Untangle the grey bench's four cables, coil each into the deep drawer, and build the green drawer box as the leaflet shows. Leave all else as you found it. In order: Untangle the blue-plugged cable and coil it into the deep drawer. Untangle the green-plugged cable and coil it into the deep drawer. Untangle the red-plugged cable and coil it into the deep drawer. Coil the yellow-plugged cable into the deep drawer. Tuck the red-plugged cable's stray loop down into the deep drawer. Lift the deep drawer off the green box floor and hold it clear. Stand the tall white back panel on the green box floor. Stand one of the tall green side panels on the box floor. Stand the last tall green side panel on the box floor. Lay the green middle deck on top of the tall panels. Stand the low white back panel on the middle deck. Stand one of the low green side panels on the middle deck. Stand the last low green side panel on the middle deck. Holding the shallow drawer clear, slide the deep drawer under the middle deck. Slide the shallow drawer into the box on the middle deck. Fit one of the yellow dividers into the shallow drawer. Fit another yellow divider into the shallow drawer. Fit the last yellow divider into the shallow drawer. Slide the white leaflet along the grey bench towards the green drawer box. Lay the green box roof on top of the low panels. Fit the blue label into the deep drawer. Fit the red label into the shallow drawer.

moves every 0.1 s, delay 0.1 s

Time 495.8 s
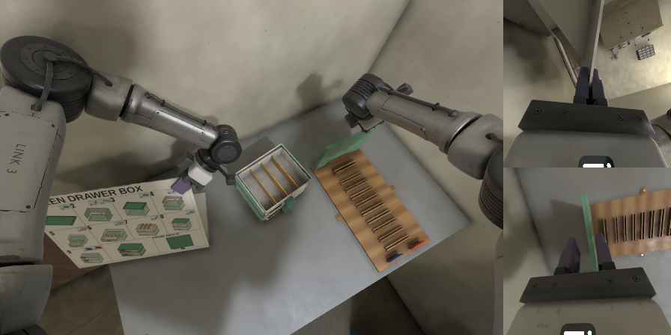C566 R583644352543588521544500410028e587567273 L448645301428554456515450415003e419568317 E517566

L513500520500494500500
L513500520500495500500
L513500520500495500500
R500500500 L512500519500495500500
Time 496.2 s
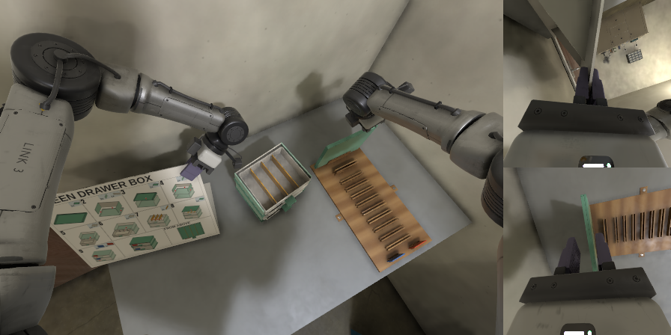C566 R584644351543588521544500410028e589568272 L455645308433554449523450417003e425569316 E517566

L510500517500495500500
L510500516500495500500
L511500516500495500500
L510500515500496500500
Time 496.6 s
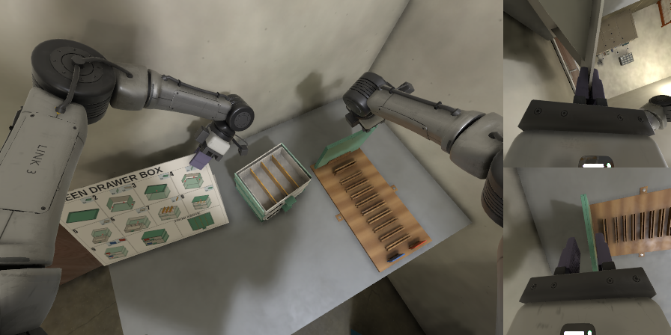C566 R584645350543588521544500410028e589568271 L460645316437554444530450419003e429572316 E517566

L508500513500496500500
L507500511500496500500
L506500509500497500500e510502500
L503500505
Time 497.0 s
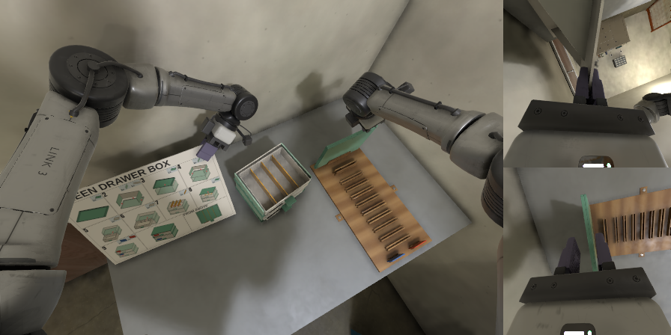C566 R584645350543588521544500410028e589568271 L464645322441554440535450421003e433574316 E517566

hold
hold
hold
L500500500
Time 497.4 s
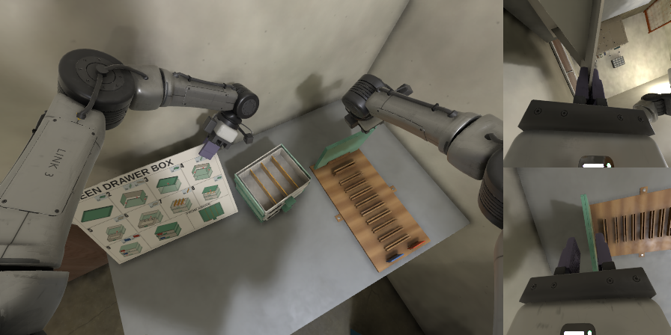C566 R582645352543588521544500410028e587568273 L463645325441554439536450421003e433574318 E517566

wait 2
L499500503
L499500506
L498500508
L499500507500501500521
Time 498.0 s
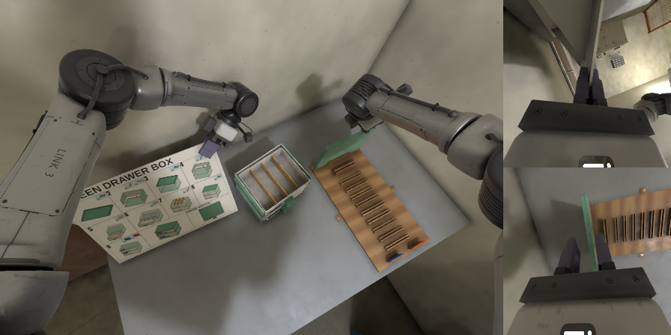C566 R582644352543588521544500410028e587568273 L463645326442554439536450421003e433574318 E517566

hold
L500500501
hold
hold
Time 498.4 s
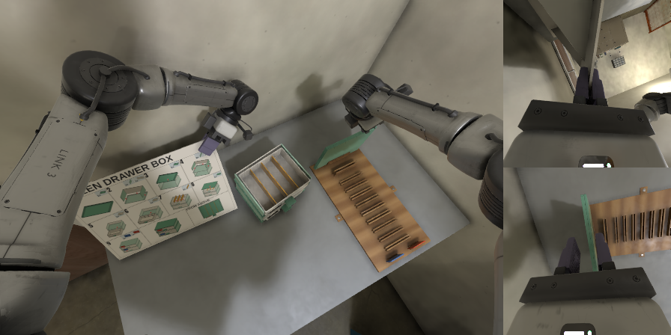C566 R582644352543588521544500410028e587568273 L463645328441554440535450421007e434574318 E517566

hold
L501499501
L505495505
L510491510
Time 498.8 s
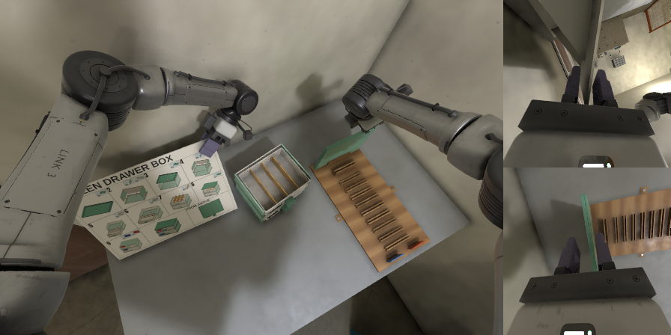C566 R582644352543588521544500410028e587568273 L463645328441554440535450421024e434574318 E517566

L514488514
L516487515
L518487510
L520488502e519492498
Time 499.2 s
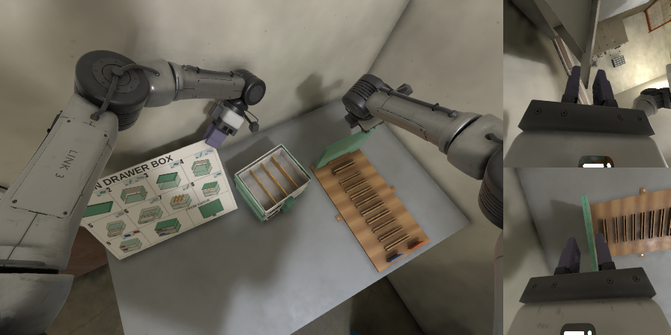C566 R582644352543588521544500410028e587568273 L468640333441554440535450421024e440574317 E517566

L524491490e517490498
L527494479
L527496473
L525496474
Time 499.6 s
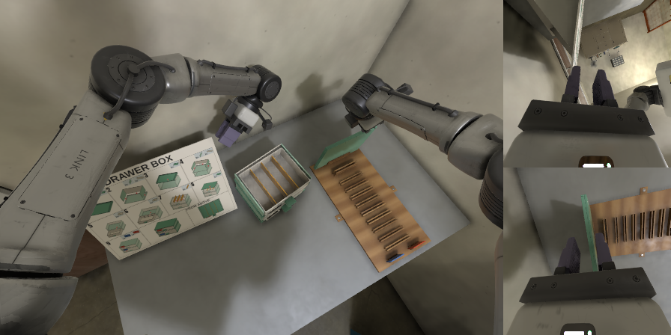C566 R582644352543588521544500410028e587567273 L479636330441554440535450421024e447571317 E517566

L520497480
L514498485
L507499492
hold
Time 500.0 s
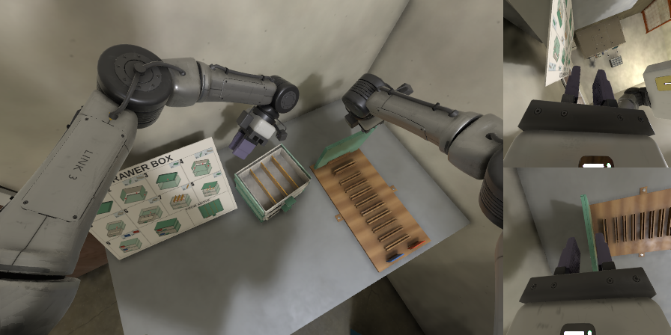C566 R582644352543588521544500410028e587567273 L488634320441554440535450421024e451571316 E517566

hold
L500500500
R500502500
R500511500
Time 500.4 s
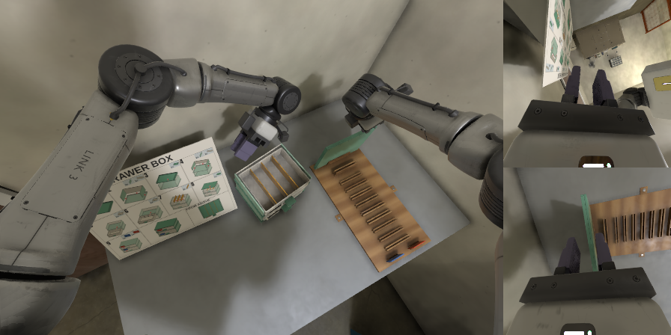C566 R583644352543588521544500410028e587567273 L488634320441554440535450421024e451571316 E517566

R500520500
R500523500
R500520500e498519499
R499511500e500514499
